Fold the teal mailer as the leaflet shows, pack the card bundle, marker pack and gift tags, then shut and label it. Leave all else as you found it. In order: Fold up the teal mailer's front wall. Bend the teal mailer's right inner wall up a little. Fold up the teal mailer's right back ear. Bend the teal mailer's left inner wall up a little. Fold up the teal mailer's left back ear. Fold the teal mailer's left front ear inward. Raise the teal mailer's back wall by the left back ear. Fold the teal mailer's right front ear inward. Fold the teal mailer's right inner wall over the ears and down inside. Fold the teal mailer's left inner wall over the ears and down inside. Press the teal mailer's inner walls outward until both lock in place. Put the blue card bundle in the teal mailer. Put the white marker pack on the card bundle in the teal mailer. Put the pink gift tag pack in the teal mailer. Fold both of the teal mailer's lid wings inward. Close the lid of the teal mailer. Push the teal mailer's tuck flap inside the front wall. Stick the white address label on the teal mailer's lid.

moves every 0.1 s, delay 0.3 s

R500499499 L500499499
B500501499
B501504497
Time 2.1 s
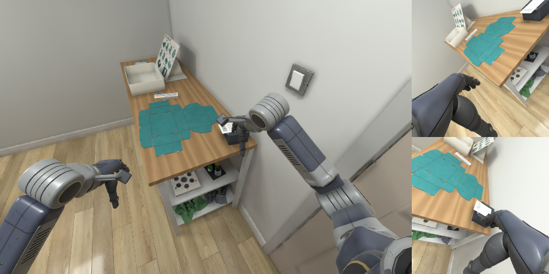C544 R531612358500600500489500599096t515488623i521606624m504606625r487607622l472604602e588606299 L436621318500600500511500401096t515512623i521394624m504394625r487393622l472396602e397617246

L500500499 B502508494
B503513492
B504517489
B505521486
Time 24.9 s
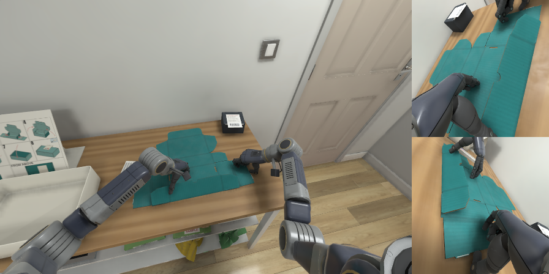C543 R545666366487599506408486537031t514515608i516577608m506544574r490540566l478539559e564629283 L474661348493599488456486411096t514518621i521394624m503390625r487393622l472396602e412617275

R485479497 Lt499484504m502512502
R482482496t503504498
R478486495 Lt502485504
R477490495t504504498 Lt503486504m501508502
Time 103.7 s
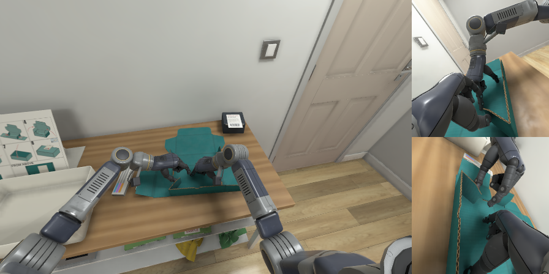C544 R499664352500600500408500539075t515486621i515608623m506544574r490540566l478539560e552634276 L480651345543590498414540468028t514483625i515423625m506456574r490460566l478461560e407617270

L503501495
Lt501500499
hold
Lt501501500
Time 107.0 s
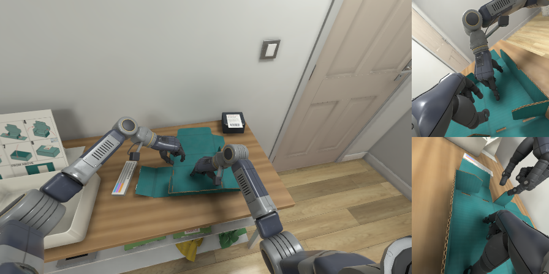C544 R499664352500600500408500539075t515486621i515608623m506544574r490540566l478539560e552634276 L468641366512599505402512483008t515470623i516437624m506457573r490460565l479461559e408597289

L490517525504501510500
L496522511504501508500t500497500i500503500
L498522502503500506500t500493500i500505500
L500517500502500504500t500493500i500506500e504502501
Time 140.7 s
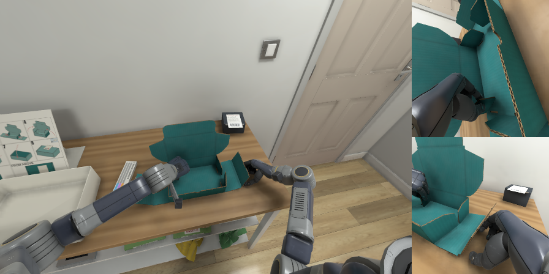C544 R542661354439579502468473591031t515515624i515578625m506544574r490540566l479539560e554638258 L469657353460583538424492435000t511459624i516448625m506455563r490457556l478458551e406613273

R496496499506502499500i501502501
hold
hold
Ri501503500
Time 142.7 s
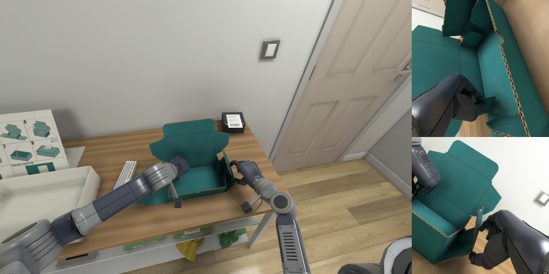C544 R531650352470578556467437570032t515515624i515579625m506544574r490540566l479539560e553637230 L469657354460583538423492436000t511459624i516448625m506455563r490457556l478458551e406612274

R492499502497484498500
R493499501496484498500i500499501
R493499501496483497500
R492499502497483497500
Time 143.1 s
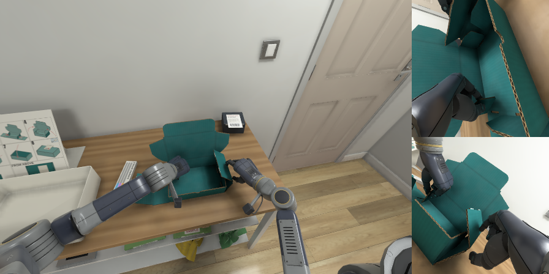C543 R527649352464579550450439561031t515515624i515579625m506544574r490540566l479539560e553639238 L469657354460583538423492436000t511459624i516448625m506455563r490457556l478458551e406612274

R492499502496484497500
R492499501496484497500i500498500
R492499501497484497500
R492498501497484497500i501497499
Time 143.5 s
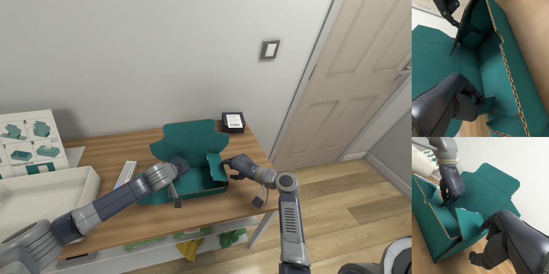C544 R523648352456583534432445548032t515515624i515579626m506544574r490540566l479539560e552639251 L469657354460583538423492436000t511459624i516448625m506455563r490457556l478458551e406612274

R491498501496484496500
R490499502497484496500
R490501503498485495500
R490501503498485494500
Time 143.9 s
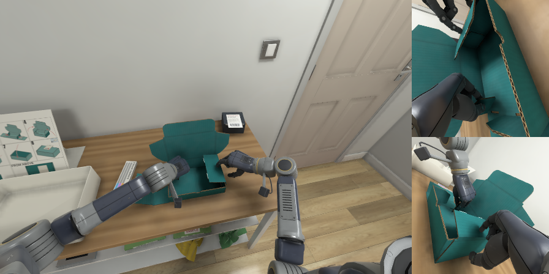C544 R519648352454587518419451532030t515515624i515577625m506544574r490540566l479539560e553637265 L469657354460583538423492436000t511459624i516448625m506455563r490457556l478458551e406612274

R490500502498485494500i500501500 Lt505467483
R492502502499487492500
R494506502499490490500
R495508502499492489500
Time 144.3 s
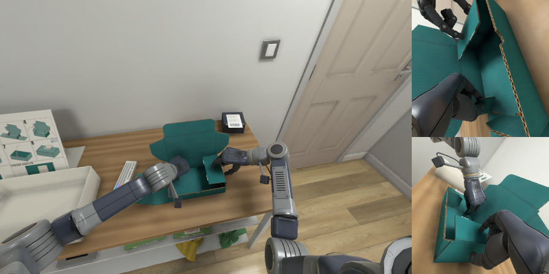C544 R515648353458590507411457515030t515515624i516577625m506544574r490540566l479539560e554633277 L469657354460583538423492436000t511459624i516448625m506455563r490457556l478458551e406612274

R495509502499493489500
R497507502499496491500i500501501
R499504501500498496500
Ri499501501
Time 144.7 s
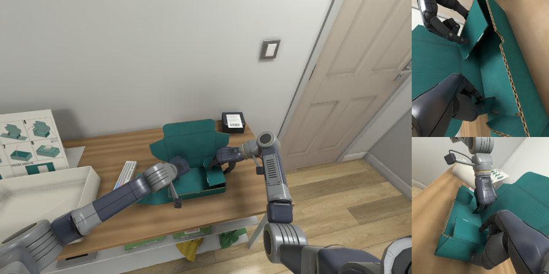C544 R513652354472596501404472503031t515515624i515578625m506544574r490540566l479539560e554630284 L469657354460583538423492436000t511459624i516448625m506455563r490457556l478458551e406612274

hold
hold
R502501500500502507500
R504501501501503515500i500499499
R505501502501502519500
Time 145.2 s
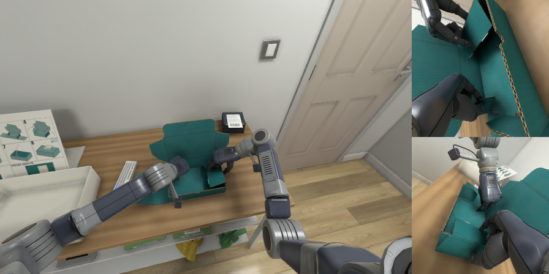C544 R513652354476597500403476501032t515515624i515579626m506544574r490540566l479539560e554629285 L469657354460583538423492436000t511459624i516448625m506455563r490457556l478458551e406612274

R505502502501502519500i500498499
R505502502501503519500
R504503501501503517500t500505500i500495500
R502506500501502511500t501509500i501492500m500500498r500501498l500500498
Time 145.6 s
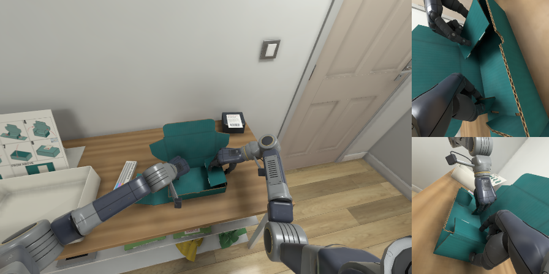C544 R514652355455589502411455503033t515514624i515580625m506544574r490540566l479539560e554631282 L469657354460583538423492436000t511459624i516448625m506455563r490457556l478458551e406612274

R500511500i501493500m500500497r500500497
R498514499499500501500m500500497l500500497
R498516499499500499500r500500497
R497517499500500493500m500499498l501501498
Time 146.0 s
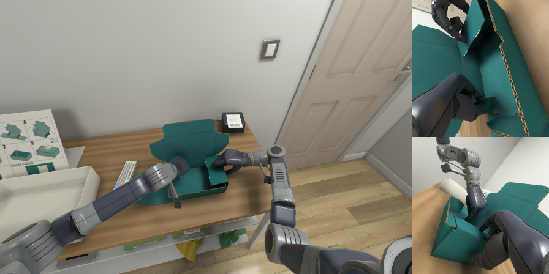C543 R515653356438578505422438505033t515514624i515578625m506545573r490540565l479539559e555631282 L469657354460583538423492436000t511459624i516448625m506455563r490457556l478458551e405612274

R496517499501500486500m500499499r500501498
R495517499501500482500l500501498
R496517499501500482500r500501499
R496515498501500482500t500505499m500497501r500501499
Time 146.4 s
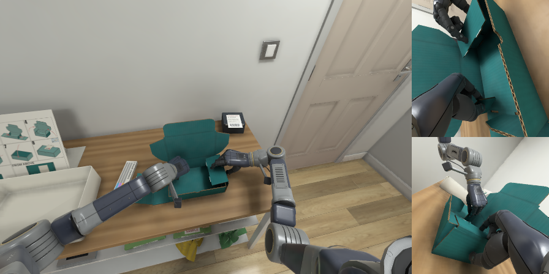C543 R515654356446584508416446503032t515516625i515579625m506548570r490540561l479540556e555632282 L469657354460583538423493436000t510459623i516448625m506455563r490457556l478458551e406613275

R497513498501500484500
R500505498500500491500t500507499i500493499m500496502l501500501
R502498499r500499501
R502496499i500493499m501497502r500499502
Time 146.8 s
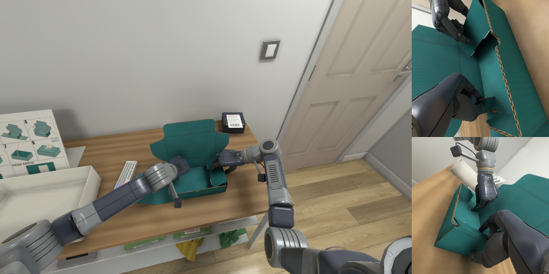C543 R515656356468594512406467501028t516519624i515575625m506548567r490542560l478540554e554632280 L469657354460583538423493436000t511459623i516448625m506455563r490457556l478458551e406612274

R502495499t501506499i501493499l500499501
R501495499t501507499i501493499m500499501
Rt501507499
R500498500
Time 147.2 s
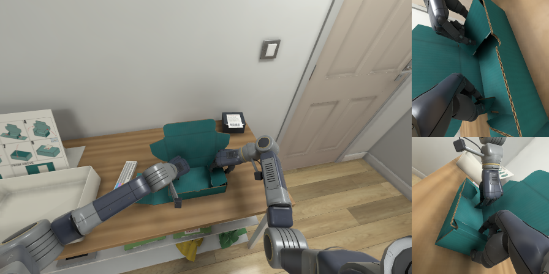C544 R515655355473596511404472501023t515521624i515573625m506545569r490541561l479540555e554632280 L469657354460583538423493436000t511459623i516448625m506455563r490457556l478458551e406612274

R501498500t500508499i500494499
Rt500510498i500493499
R502500500t501510498i501492499m500500499
Rt501511498i501492499
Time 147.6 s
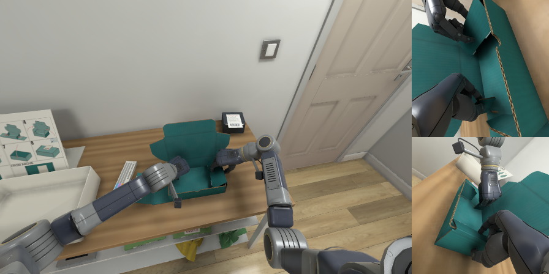C544 R515654355472595511404472502020t515522624i516570625m506544570r490541562l479539556e554632280 L469657354460583538423492436000t511459623i516448625m506455563r490457556l478458551e406612273

R502500500i501491498r500500499
Rt501510498i501490498
Rt501510498i501489498l500501499
Rt501511498
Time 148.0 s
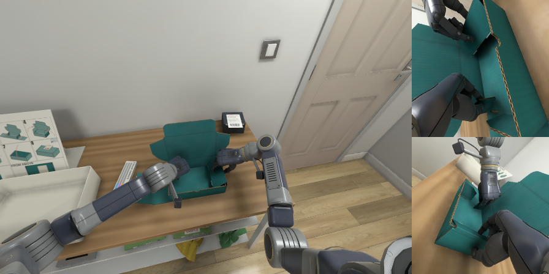C544 R516654355472595511404472502016t515525624i516569625m506544569r490541562l479539556e554632280 L469657354460583538423492436000t511459623i516448625m506455563r490457556l478458551e406612273

Rt501512497i501489497m500500499
Rt501514497i501488497
Rt500515496i501488496r499501499
Rt501515496i502488497
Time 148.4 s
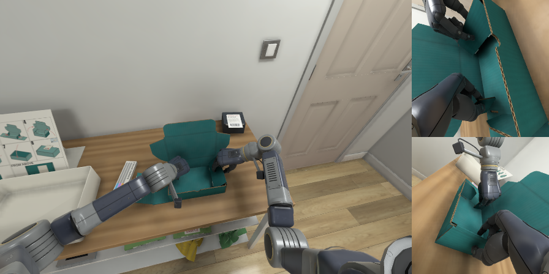C544 R516654355472595511404472502011t516528624i516564624m506544569r490541561l478540555e554632280 L469657354460583538423492436000t510459623i516448625m506455563r490457556l478458551e406612273

Rt501515496i502488497m500500499
R500499500499500505500t501507499i501495499
R500499500498501512500t500499500i499501500m500500501r501499501
R500498500497501516500t500498500i499503500m500500501
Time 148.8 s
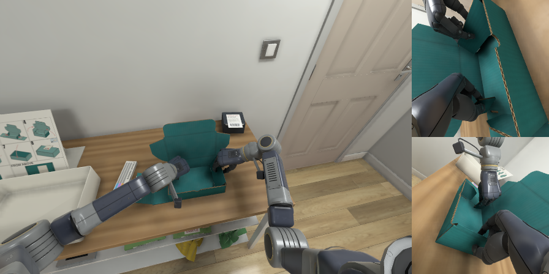C544 R516654355472595511404472502008t516530624i516562624m506544568r490541560l478540555e554632280 L469657354460583538423492436000t510459623i516448625m506455563r490457556l478458551e406612273

R500499500497501517500t500498500i499504500
R500500500497501517500t501499499i500503499
R500501499497500517500t501493500i500510500m500500502r500500501l500500501
R500505499498500513500t501491499i500512500r500500502l500499503
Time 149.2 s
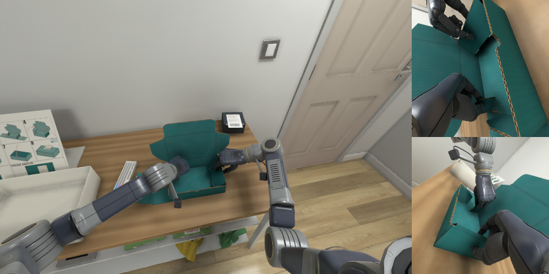C544 R516653355456589508411455504015t515525624i516565625m506544568r491541561l478540555e555632280 L469657354460583538423492436000t510459623i516448625m506455563r490457556l478458551e405612274

R499511499t501491500i500512501m500500504r499500503
R499512499499500501500t500494500i499508500m500500504l501499503
R500512499t500498500i500505500m500500503r500500502
R498514499500500494500t500502500i500502500m500500504r500500502
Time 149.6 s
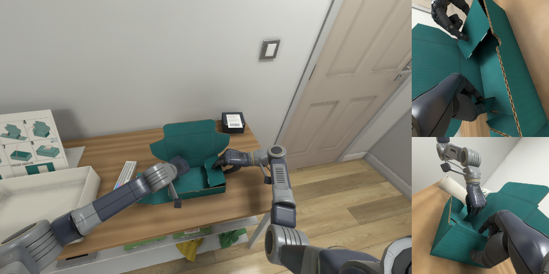C544 R515654355438578506422438506029t515516624i515578625m506544570r491540563l478540557e555631280 L469657354460583538423492436000t510459623i516448625m506455563r490457556l478458551e405612273

R496515499501500486500i500499500l500500501
R495516498501500482500i500497500
R494517498501500481500i499496500m500499505
R493517497500499481500i499496500m500499507
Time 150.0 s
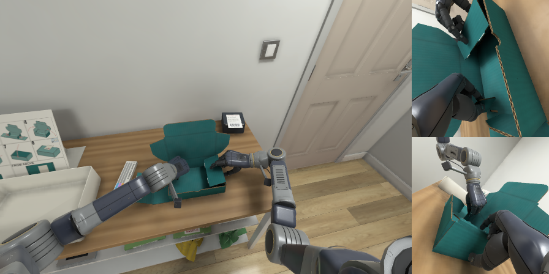C543 R516655357444583509417444504036t516514624i515585625m506545569r490540566l479539559e555632281 L469657354460583538423492436000t510459623i516448625m506455563r490457556l478458551e405612275

R492517497500499481500i500496500
R493517497499499486500i500496500m500499510
Ri500496500
Rm499500513
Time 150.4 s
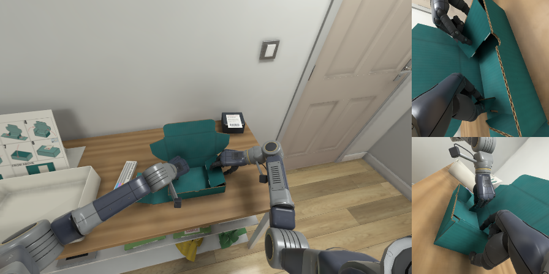C543 R516655357464593513407464503033t516515624i514581625m507544566r490540566l479539560e554632280 L469657354460583538423492436000t510459623i516448625m506455563r490457556l478458551e405612275

Ri501497501m499501514
Rm499502515
Rm499502516
Ri500499500m499503517
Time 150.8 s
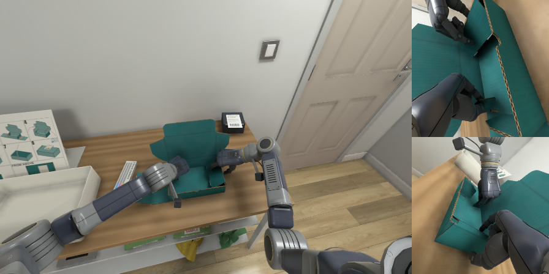C543 R515655357471595514404471503030t515515624i515579625m506542566r490540566l479539560e554632280 L469657354460583538423492436000t510459623i516448625m506455563r490457556l478458551e405612275

Ri500501499m500504517
Rm500505517
Rm500506516
hold
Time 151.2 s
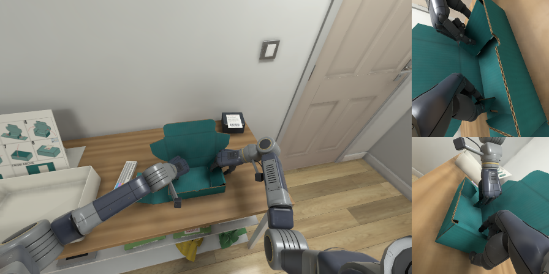C543 R515656357471595514404471503028t515515624i515577626m506540571r490540566l479539560e554632280 L469657354460583538423492436000t510459623i516448625m506455563r490457556l478458551e405612275

hold
R495515498498499497500t500505500i500496500m499504506
R495513498498499496500m499503503
R495512498497499495500i500496500m500503502
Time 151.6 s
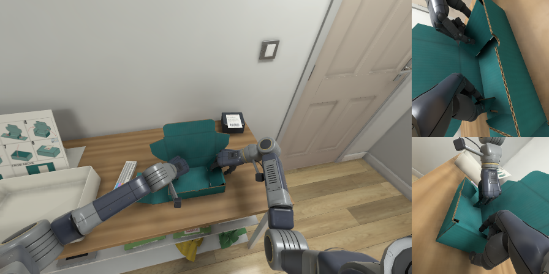C543 R516655357471595514405470503029t515515624i515578625m507541573r490540566l479539560e554632280 L468657355460583538423492436000t510459623i516448625m506455563r490457556l478458551e405612275

R496510498498499495500t500504500i500502500
R497509498499500495500m500501505
R497508498499500495500t500503500
R497508498499499495500t500503500
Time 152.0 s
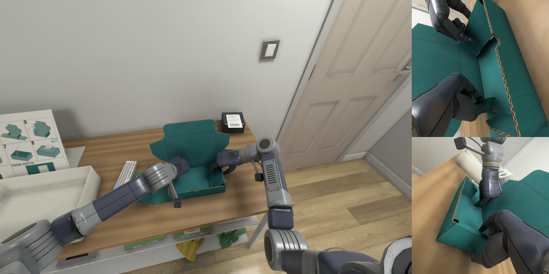C543 R516656356474596514404474502024t516520624i515574625m506542569r490540566l479539560e554632280 L469657354460583538423492436000t510459623i516448625m506455563r490457556l478458551e405612274

R498507498499499496500t500503500
R498506498499500496500t499503500
R498505498499500496500t499503500
R499502498499499499500i500501500
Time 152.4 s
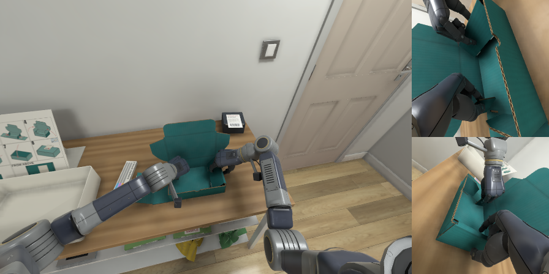C543 R516656356479597515402479502021t516523624i515577625m506542568r490540566l479539560e554632280 L469657354460583538423492436000t510459623i516448625m506455563r490457556l478458551e405612274

R500499498498499501500t500503500
R502498499498500504500t500503500
R502497499499500506500
R502498499499500505500t500503500
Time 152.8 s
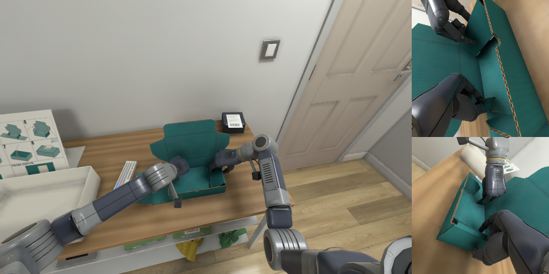C544 R516655356481597514402480502019t515527624i515578625m506542571r490540566l479539560e554632280 L469657354460583538423492436000t510459623i516448625m506455563r490457556l478458551e406612274

R501499500499500504500t500504499i500495500
Rt501506499i500493500m500500499r500500499l500500499
R500499499t501507498i500493499m500500498r500500498l500500498
Rt501508498i501494499
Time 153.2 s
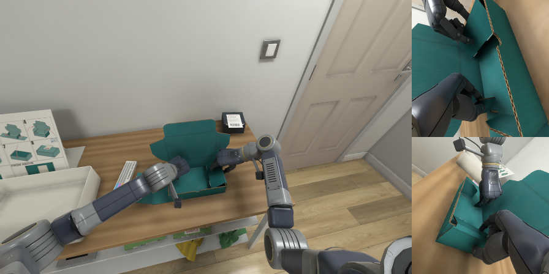C544 R516654355473595512404472503018t515528624i515579625m506543574r490540566l479539560e554632280 L469657354460583538423492436000t510459623i516448625m506455563r490457556l478458551e406612273

Rt501510498i501495500m500500498r500500498l501500498
Rt501511498i501495500m500500498r500501498 Lt507467483
Rt501512497i500494499l500501498
Rt501513496i500492498m500500498r500501498
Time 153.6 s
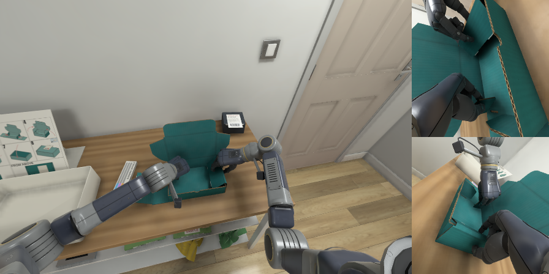C544 R516654355472595512404472503014t515530624i516573625m506543572r490540564l478539558e554632279 L469657354460583538423492436000t510459623i516448625m506455563r490457556l478458551e406612273

Rt501514496i501491498
Rt501515496i501492499
Rt501516495i501492499r500500499l501500499
Rt501517494i501492498m500501499
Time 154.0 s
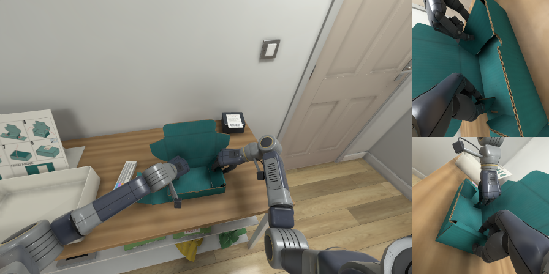C544 R517654355473595512404472503008t516533624i516569624m506543569r490541562l478540556e554632279 L469657354460583538423492436000t511459624i517448625m506455563r490457556l478458551e405612273

R498499500t501518494i501490498r500500499
Rt501519493i501489497m500500499l500500499
R498499500500500501500t501520493i501489497m500500499r500500499
Rt501520492i501488496m500500499
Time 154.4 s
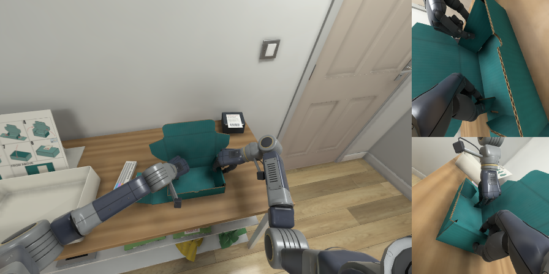C544 R517654355473595512404472503004t516535623i516566624m506544568r490541561l479540555e554632279 L469657354460583538423492436000t511459624i516448625m506455563r490457556l478458551e405612273

Rt502521492i502487496m500500499r500501499
Rt502522491i502486495m500500499l500501499
Rr500501499
R495500499501500497500t501510496i501493498
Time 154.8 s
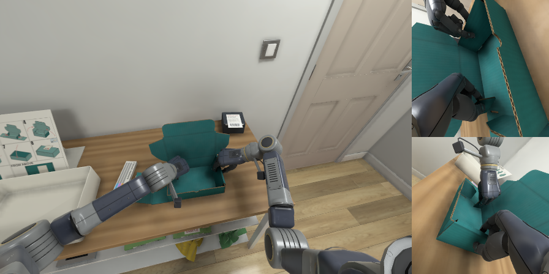C544 R517654355472595512404472503003t516537623i516565624m506544567r490541560l478540554e554632279 L469657354460583538423492436000t511459624i516448625m506455563r490457556l478458551e405612273

R492500498501501492500t499496501i498505501m500500504r500499503l500499503
R491500498502501489500t500510497i500493499m500500506r500498506l501498505
R493502498503500488500t502526490i502481494m500500503r500499503l501499502
R495503499502500490500t505538482i505471488m500500498r499501498l500501498
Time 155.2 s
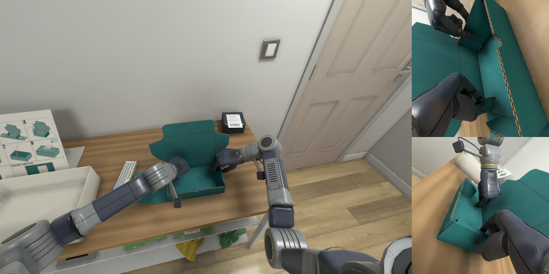C544 R516654355478597513403477503005t516534624i516564624m506544567r490542559l478541554e554632279 L469657354460583538424492436000t511459624i516448625m506455563r490457556l478458551e405612273

R496502499501499493500t505537482i504477489r500500497l501500498
R496501499501499496500t504536482i504478490m500500497r500500497l500501498
Rt504534483m500500497r500501497l500501498
R497500498m500500497r500501497l500501498
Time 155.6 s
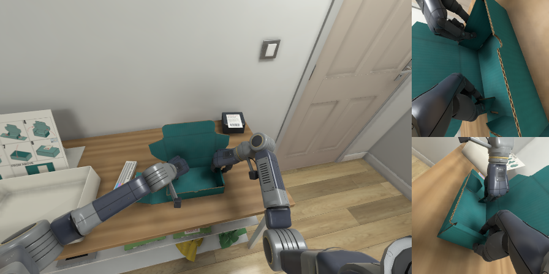C544 R515655355492598516400491503000t515536624i516558623m506544569r490541561l479540555e553632279 L468657354460583538424492436000t511460624i516448625m506455563r490457556l478458551e405612273

Rm500500497r500501497l500501498
R498500499
R498500499499500502500i502478489m500501498r499501498l500501498
R498500499
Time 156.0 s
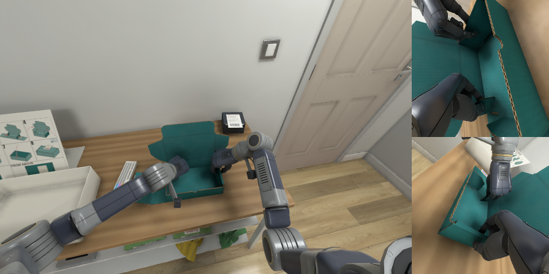C544 R516655355494598516400494503000t517538623i518558623m506544565r490542558l478541553e553632279 L468657354459583538424492436000t511460624i516448625m506455563r490457556l478458551e405612273

R498500499500500502500
R498500500500500502500
hold
hold
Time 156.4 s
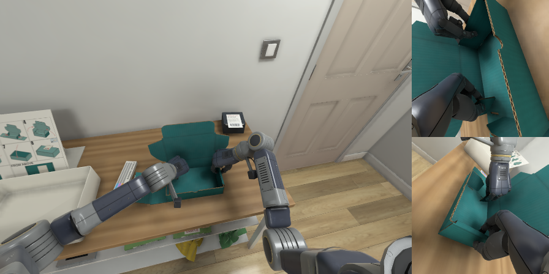C544 R516655355492598516400491503000t517539623i517559623m506545563r490543556l478542551e553632279 L468657354460583538424492436000t511460624i516448625m506455563r490457556l478458551e405612273

R499501500499500507500t502529486i502480491 Lt505469484i506531482
R500503500498500514500t502525489i502483493 Lt505472487i506527485
R501504500497500517500t502522491i502486495 Lt504475489i505525487
R501506500497500515500t502520492i502488495 Lt504477491i505523489
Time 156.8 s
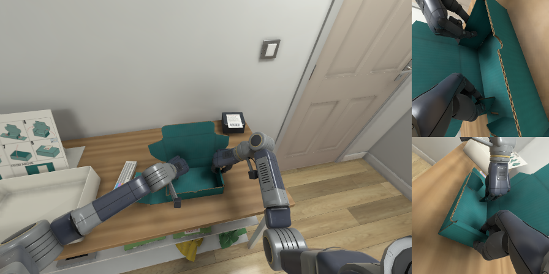C544 R516655355488598515401487503000t516539623i516559623m506545563r490543556l478542551e554632279 L468657354460583538424492436000t511460624i516447625m506455563r490457556l478458551e406612273

R498509500499500506500t502518493 Lt504479491i504521490
R496513499501500496500t502516494i502487495 Lt504479492i504520491
R495514499502499490500t502514495i502487496 Lt503480492i503519491
R495516499501499487500i502488496 Li503518492
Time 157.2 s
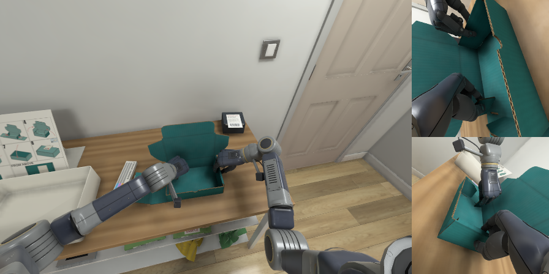C544 R516656356470595512405469504000t515541622i516561624m507545563r490543556l478542551e554632279 L468657354459583538424492436000t511460624i516448625m506455563r490457556l478458551e405612274

R496518499500500488500t502513495 Lt503481493
R497519499500500491500 Li501517492
R498520499499500493500i501490497 Lt503481493
R498521499498500495500
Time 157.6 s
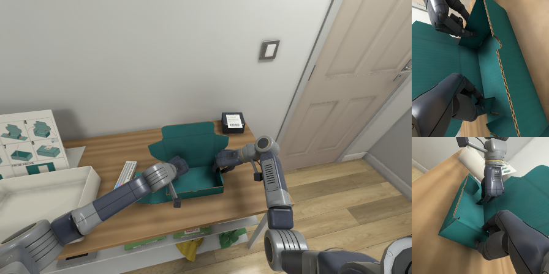C543 R516656357482597516402482503000t516540623i516560624m507545561r490543556l478542551e554632280 L468657355459583538424492436000t511461624i519447626m506455563r490457556l478458551e405612275

Rt501513496
R499520498
R499514498
R499508499
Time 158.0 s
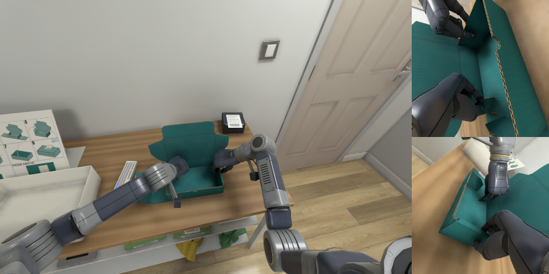C543 R516656357489598518401488503000t516540623i516560623m507545559r490543556l478542551e554632280 L468658355460583538424492436000t509461624i516448625m506455563r490457556l478458551e406612275

R499507499
hold
hold
R497503497t501507498i501496499m500500501 Lt507472488i505524488
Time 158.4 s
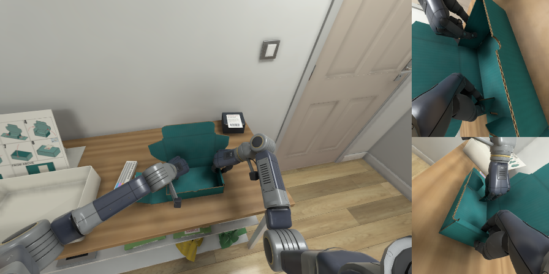C543 R516656356490598516401489503000t515540623i516560623m507545561r490543556l478542551e554632280 L469657354460583538423492436000t510461624i517448625m506455563r490457556l478458551e406612274

R495499496499501499500t501502500i500501501m500499513r501498510l501497509 Lt508465482i506531482
R495499497499501498500t503516494i502489496m500499510r501498508l501497507 Lt508464482
R497499497t505530486i504477490m500500505r500499503l501499503 Li507532481
Rt506535482i505473487m500501498r500500497l501500498
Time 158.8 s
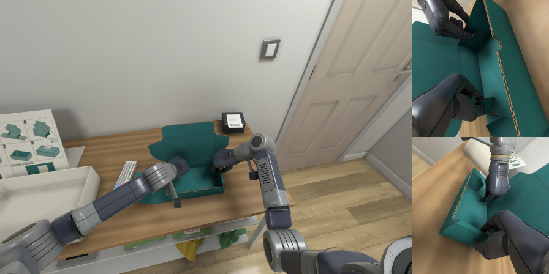C544 R515655355491598516401490504001t514536625i516561624m507543568r490541561l479540555e553632278 L469657354460583538423492436000t510460624i517448625m506455563r490457556l478458551e406612273

R499499499500500502500t506536481i504478489m500500497
R500498500499500506500m500500497r500500497l500500498
R501498500498500510500m500500497l500500498
R501498499498500512500m500500497r500501497l500501498
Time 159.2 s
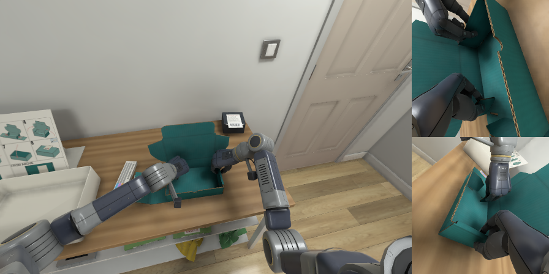C544 R516655355491598515401490504000t514538624i517556623m507544568r490541561l479540555e553632278 L469657354460583538424492436000t510460624i517448625m506455563r490457556l478458551e406612273

R501498499499500512500t506534482i504477489m500501497l500501498
R501498500499500511500
R500499500498500509500i504476488r499501498l500501498
R499499500499500506500
